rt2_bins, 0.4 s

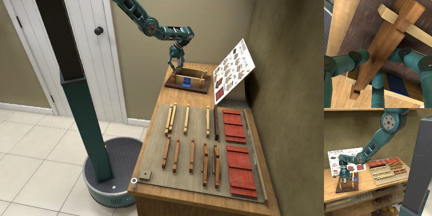R 513 73 93, 8 -5 -100, 73 -67 9, 29, tips 0 -22 152, 20 12 153, -20 12 153. Base. Camera -66 -976 704, 32 72 -62, 91 -41 0

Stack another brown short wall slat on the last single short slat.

0 138 97 165 128 118 97 205 128 128 128 128 128 128 128 128 128 128 128 128
